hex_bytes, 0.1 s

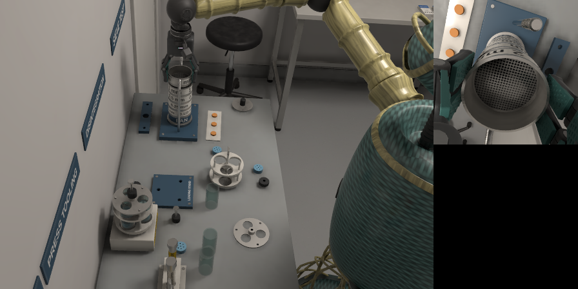R -60 861 1253, 0 100 0, -100 0 -2, 76. Camera 1868, 5 68 73, 100 -7 0

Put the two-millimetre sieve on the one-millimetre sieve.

7FC80082680080080068A
